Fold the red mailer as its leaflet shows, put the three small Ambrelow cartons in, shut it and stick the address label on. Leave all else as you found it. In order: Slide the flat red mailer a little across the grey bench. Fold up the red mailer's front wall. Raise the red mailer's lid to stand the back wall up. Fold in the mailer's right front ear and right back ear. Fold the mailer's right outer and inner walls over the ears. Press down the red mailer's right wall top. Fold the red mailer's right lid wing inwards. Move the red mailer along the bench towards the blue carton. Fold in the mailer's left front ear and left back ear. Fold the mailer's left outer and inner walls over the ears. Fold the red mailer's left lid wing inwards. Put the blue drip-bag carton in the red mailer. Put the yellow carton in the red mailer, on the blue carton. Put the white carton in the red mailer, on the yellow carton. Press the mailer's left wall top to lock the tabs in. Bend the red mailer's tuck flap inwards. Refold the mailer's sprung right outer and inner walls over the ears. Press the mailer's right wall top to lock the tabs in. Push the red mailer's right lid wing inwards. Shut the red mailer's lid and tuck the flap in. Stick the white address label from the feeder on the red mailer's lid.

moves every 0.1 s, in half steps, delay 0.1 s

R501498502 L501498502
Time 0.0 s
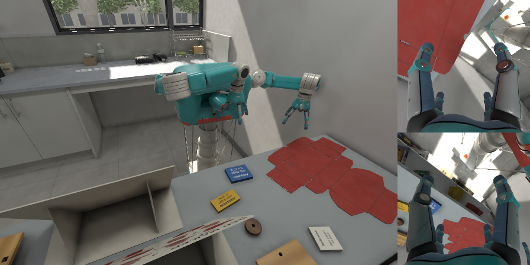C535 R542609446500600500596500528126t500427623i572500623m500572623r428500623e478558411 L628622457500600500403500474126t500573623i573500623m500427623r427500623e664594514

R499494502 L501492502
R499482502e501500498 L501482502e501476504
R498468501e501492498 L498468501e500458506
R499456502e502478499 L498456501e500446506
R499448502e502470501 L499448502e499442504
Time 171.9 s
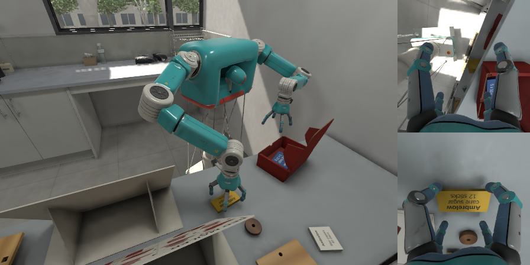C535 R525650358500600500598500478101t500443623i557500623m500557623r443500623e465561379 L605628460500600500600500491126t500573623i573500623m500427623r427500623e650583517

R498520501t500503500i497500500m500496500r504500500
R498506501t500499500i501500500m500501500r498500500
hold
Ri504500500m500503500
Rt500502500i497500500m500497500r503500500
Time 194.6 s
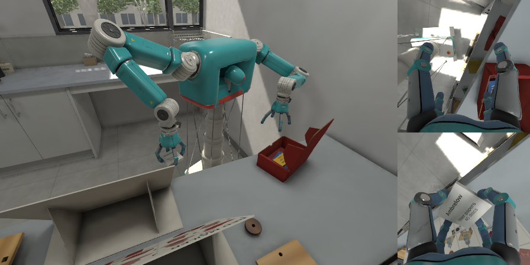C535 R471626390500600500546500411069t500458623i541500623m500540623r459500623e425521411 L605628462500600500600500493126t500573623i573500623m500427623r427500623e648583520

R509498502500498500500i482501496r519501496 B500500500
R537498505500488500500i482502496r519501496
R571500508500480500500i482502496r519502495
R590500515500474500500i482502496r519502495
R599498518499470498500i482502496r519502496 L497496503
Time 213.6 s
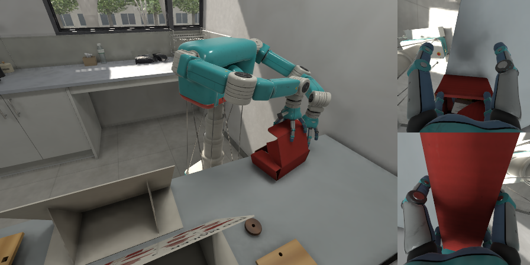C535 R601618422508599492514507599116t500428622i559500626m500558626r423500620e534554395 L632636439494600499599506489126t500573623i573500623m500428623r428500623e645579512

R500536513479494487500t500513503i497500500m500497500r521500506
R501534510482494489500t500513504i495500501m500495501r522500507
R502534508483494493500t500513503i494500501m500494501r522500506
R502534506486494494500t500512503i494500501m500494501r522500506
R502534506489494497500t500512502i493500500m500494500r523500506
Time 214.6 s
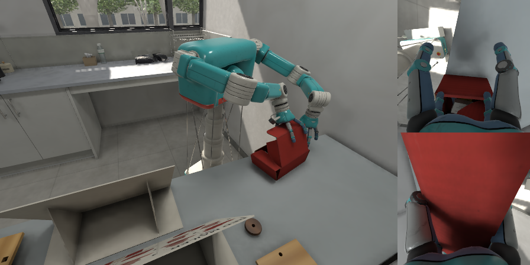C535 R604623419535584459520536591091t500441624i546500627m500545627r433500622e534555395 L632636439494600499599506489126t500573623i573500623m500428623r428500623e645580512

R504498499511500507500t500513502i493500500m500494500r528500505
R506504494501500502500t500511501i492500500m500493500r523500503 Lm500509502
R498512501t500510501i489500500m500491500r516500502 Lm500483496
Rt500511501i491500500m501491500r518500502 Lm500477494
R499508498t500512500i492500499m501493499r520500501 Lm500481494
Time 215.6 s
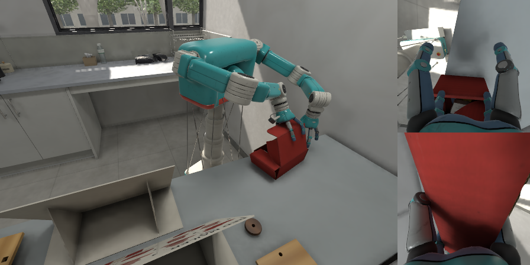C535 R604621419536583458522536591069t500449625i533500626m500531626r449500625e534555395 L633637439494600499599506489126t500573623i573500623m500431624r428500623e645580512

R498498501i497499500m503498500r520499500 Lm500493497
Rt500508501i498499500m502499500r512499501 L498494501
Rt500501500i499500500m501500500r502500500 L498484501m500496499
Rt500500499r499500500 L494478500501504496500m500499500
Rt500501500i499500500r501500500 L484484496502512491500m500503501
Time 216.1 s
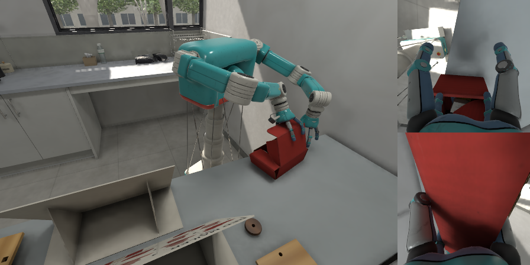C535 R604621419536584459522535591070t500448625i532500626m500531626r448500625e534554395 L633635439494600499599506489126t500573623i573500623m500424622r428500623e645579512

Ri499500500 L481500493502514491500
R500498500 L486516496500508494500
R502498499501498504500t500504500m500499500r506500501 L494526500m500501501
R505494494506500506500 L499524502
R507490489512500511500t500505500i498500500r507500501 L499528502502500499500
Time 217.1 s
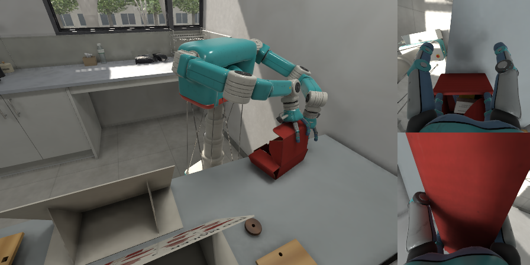C535 R607618415524594475518521596071t500447625i533500626m500531626r447500625e533553394 L630636438497600497598502481126t500573623i573500623m500424622r427500623e644579510

R515488479524500518500t500507500i497500499 Lm500506502
R516490476524500518500i496500499r510500501 Lm500506503
R516492476524498518500t500508500 Lm500507503
R514494477524498518500i497500500m500498499r510500501 Lm500508503r502500501
R515494479524500518500t500508500 Lm500508503
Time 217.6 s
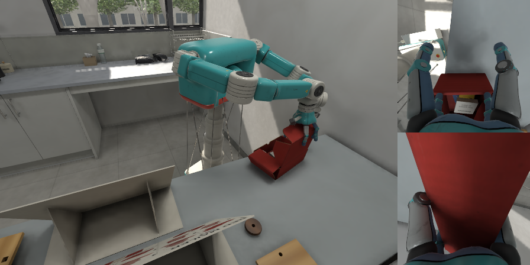C535 R611615410510599497516501599070t500447625i531500626m500531626r448500625e536554396 L630636437497600497598502481126t500573623i573500623m500424622r426500623e644579510

R515496479524500518500r511500501 Lm500509503
R511498482521500515500t500506500i500500501m500501500r509500501 Lm500509504
R505500490511500509500i501500500m500502500 Lm500510504r503500502
R501500498503498503500t500503501i504500500m500505500r506500502
R497502503495498497500i504500499m500505500r505500502 Lm500511505
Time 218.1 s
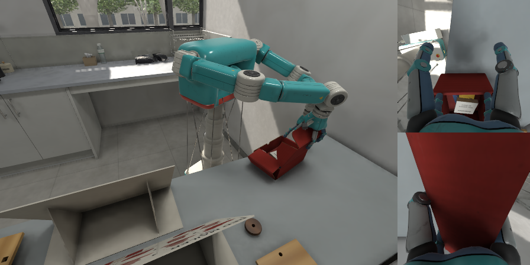C535 R614614405497599515518486597071t500447625i533500626m500531625r448500625e544556405 L630636437497600497598503481126t500573623i573500623m500424622r426500623e644579510

R494502508490500495500t500500501i507500499m500509499r501500502 Lm500511505r504500501
R492502509489500493500t500499500i511500497m500514497r498500501 Lm500512505
R492502509489498493500t500496499i519500496m500522496r493500500
R492502509488498493500t500495498i521500495m500523495r491500499 Lm500513504
R494502508488500493500t500491497i520500495m500522495r488500497e485492486 Lr505500502
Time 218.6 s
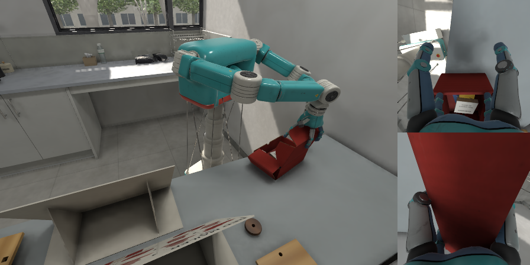C535 R612614407502600507516493598090t500443625i547500624m500547623r441500626e539555400 L630636437496600497598503481126t500573623i573500623m500425623r426500623e644579510

R494502508489500493500t500490498i514500497m500508499r488500497e488492487 Lm500514504
R496500507492500494500t500491499i512500498m500501502r487500496e491492490
R496502507494498494500t500498500i507500499m500496503r494500498 Lm500515505
R496500507492498494500t500500501i506500500m500499502r498500498 Lr506500503
R494502506492500494500t500503501i496500503r502500500 Lm500516505
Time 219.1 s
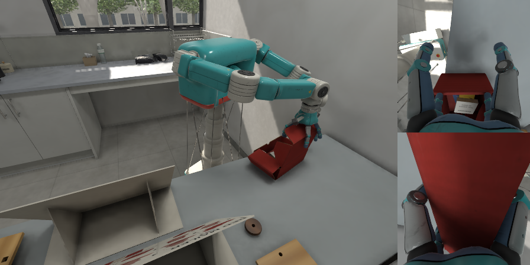C535 R611615410508600498516500599118t500431622i568500620m500563621r425500622e536553397 L630636437497600497598503481126t500573623i573500623m500425622r426500622e644579510

R496498507492500494500t500501501i496500504m500504501r499500499 Lm500516506
R495494506492500494500t500501500i495500503r499500500 Lm500517506r507500503
R494482506494500495500t500497500i500500502m500505500r498500499
R492464507r501500501
R490446509t500495500i504500500m500505500r501500500 Lm500518506
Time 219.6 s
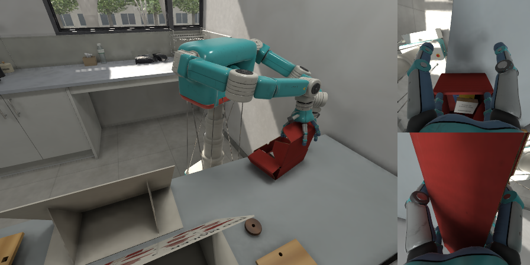C535 R609614411513599491516507598120t500433623i567500623m500567623r424500622e534552395 L630636437496600497598503481126t500573623i573500623m500425622r426500623e644579510

R490434509t500497500i503500500r502500501 Lr507500502
R487430512t500497500i503500500m500504500r502500501
R481432518r502500501 Lm500519506r508500502
R467442529501500504500e483458493 Lr508500503
R445462546504502507500
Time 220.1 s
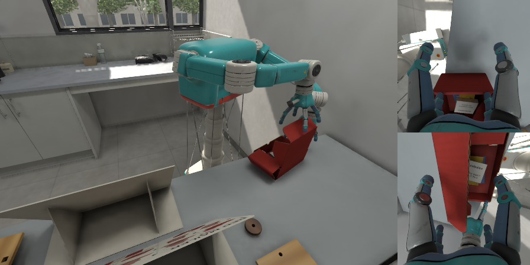C535 R605598415514599491516507598126t500427623i572500623m500573623r426500623e532543393 L630636437496600497598503481126t500573623i573500623m500425623r426500622e644579510

R429484555505502509500 Lm500520506
R421502551505502511500
R424524538507502510500 Lr509500503
R429552515508502512500
R436570496507502510500 Lm500520505
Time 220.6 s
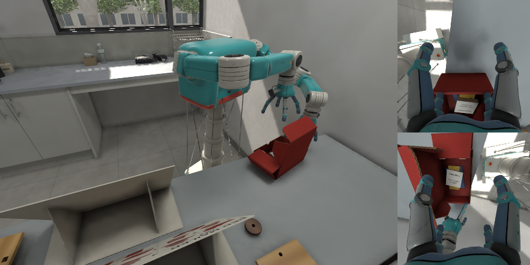C535 R587595428506600495517504598126t500427623i572500623m500573623r427500623e525540389 L629636437496600497598503481126t500573623i573500623m500426623r426500623e644580510

R445572490505502511500 Lr509500504
R458556492504502507500 Lm500521505
R480528496
R495506497501500502500 Lm500521506
hold
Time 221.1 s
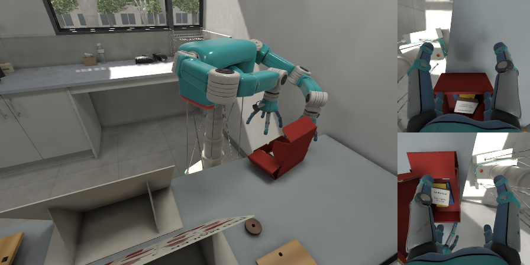C535 R574610427499600499519501598126t500427623i572500623m500573623r427500623e517549384 L629636437496600497598503481126t500573623i573500623m500427623r427500623e644580510

Lr509500503
hold
hold
R504498501
Lm500521506r510500503
hold
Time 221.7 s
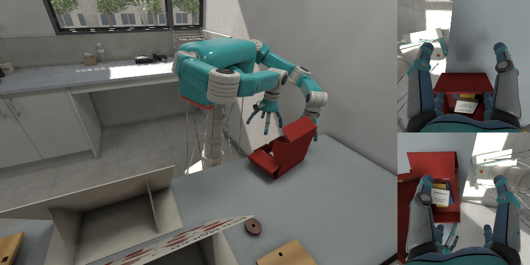C535 R574610427498600499519501598126t500427623i572500623m500573623r427500623e518548384 L629636437496600497598503481126t500573623i573500623m500427623r427500623e644580510

hold
R499508498500510500500i501500500r499500500
R497518497498520501500t500499499i502500499m500501499r499500499 Lr510500504
R495526497498528501500
R495532497498534501500t500498499m500502499r499500499
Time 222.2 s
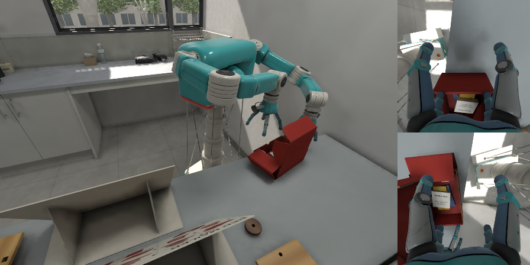C535 R574613426498600498528502596126t500426623i574500623m500573623r427500623e518550384 L629636437496600498598504481126t500573623i573500623m500427623r427500623e644580510

R494534495496538501500e500514500
R494534494497540503500t500499499i502500499m500502499r498500499e503516503
R494534495497538503500t500499499e503518503
R494536495496538501500r498500499 Lm500522506
R494536495496538501500
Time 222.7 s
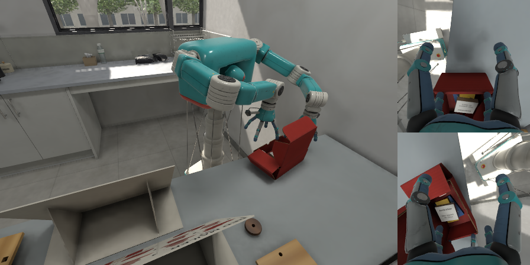C535 R572621425495600497556505582126t500425622i575500622m500575622r425500622e518554384 L629636437496600498598503481126t500573623i573500623m500427623r427500623e644579510

R496532495498538501500 Lr511500504
R494536495498536501500
R494542495496532501500
R497552497498520501500
R499560498501508502500 Lr511500503
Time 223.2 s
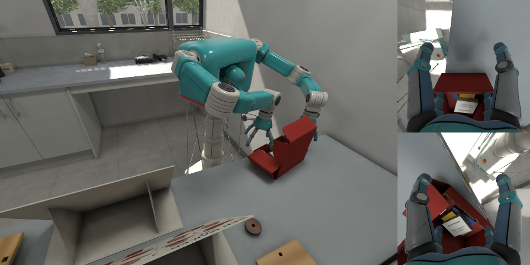C535 R570631424493600496580508559126t500424621i576500621m500576621r424500621e518561385 L629636437496600497598503481126t500573623i573500623m500427623r427500623e644579510

R499562498
R500560500
R498554501
R500546500 Lr511500504
R504532501
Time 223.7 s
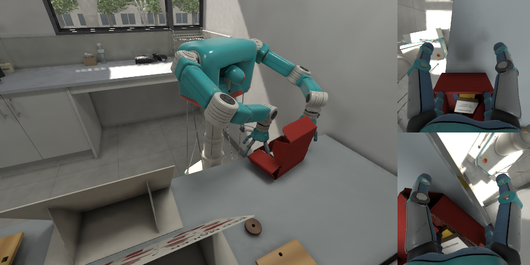C535 R570649424492600496582509556126t500424621i576500621m500576621r424500621e518571388 L629636437496600498598504481126t500573623i573500623m500427623r427500623e644579510

R508520506
R515508508
R517500509
R518496511
R515494508 Lm500522506
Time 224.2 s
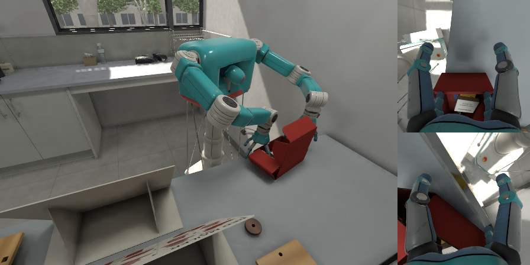C535 R572653426492600496582509556126t500424621i576500621m500576621r424500621e521574390 L629636437496600498598503481126t500573623i573500623m500427623r427500623e644579510

R505482503
R494464495e497474489
R492440494e492458481
R494424495t500501501i499500501m500499501r501500501
R494420495499498498500
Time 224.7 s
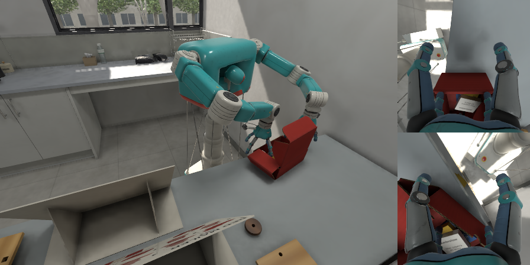C535 R573643426493600496582508556126t500424621i576500621m500576621r424500621e521569389 L629636437496600498598504481126t500573623i573500623m500427623r427500623e644579510

R493426490500496492500t500503502i497500502m500497502r503500502
R484448482501492483500t500505502i494500502m500495502r504500502 Lr512500504
R474472476501486475500t500510503i486500504m500487504r512500504
R469484474501482468500t500502500i497500501m500497501r502500501
R469486472500480466500t500506502i489500503m500488503r512500504
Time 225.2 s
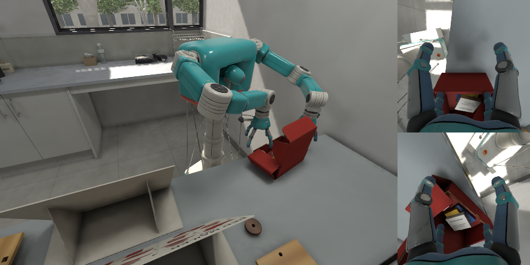C535 R569629423508600496578496563122t500432625i567500625m500568625r431500624e512560382 L629636437496600498598504481126t500573623i573500623m500427623r427500623e644579510

R469486472500480466500t500499498i502500498m500501498r500500498
R469486472500482466500t500502501i497500501m500497501r504500501
R468488470502482466500t500510502i486500502m500486502r514500502
R470490469501480468500t500503499i500500498m500500498r501500498
R474498468501480468500r498500497 Lr512500505
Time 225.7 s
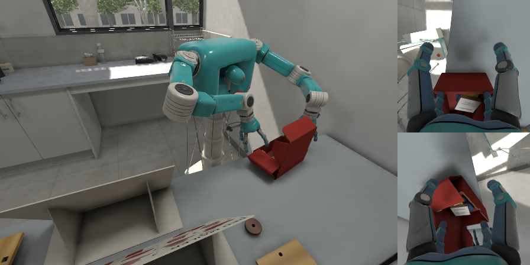C535 R562626416536593501563475574113t500435625i562500626m500562626r437500626e485558376 L629636437496600498598504481126t500573623i573500623m500427623r427500623e644579510

R482508468500480466500t500499498i506500497m500505497r495500497
R488518466502480466500t500502499i500500498m500500498r501500498
R489522464503480468500t500505499i497500499m500497499r504500499 Lr512500504
R489524464501482468500t500505500i496500500m500496500r505500500
R491526465500482466500t500504500i495500500m500495500r505500500 Lm500521505
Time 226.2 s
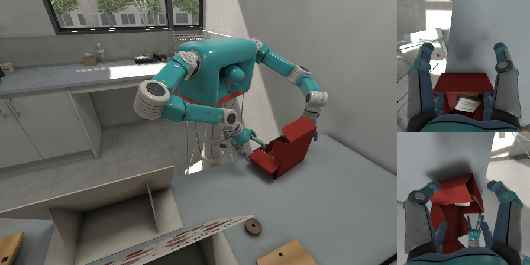C535 R557629407564576512535457583106t500441623i560500623m500560623r441500623e463558379 L629636437496600497598503481126t500573623i573500623m500428623r427500624e644579510

R491526465502480466500i495500500m500495500 Lr512500503
R491524465503480468500i496500500r503500500
R495518470502484472500t500502500
R497512478500488479500t500503501i493500501m500492501r508500501
R498506488500494487500t500510501i483500500m500483500r517500500 Lm500520505
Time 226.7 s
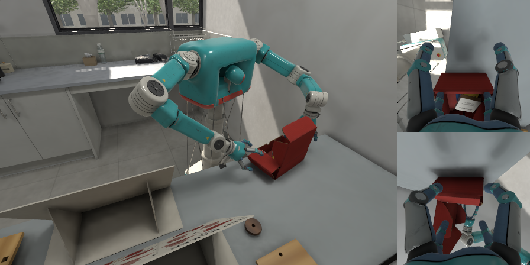C535 R555634400579557524511450586097t500444623i555500623m500555623r445500623e460555379 L629636437496600498598504481126t500573623i573500623m500428623r427500623e644579510

R499502496501498496500t500501500i497500500m500497500r503500500
Rt500498499i505500499m500506499r494500499
Rm500510500r490500500 Lr511500504
R502498499
Rt500501500i501500500m500501500r499500500
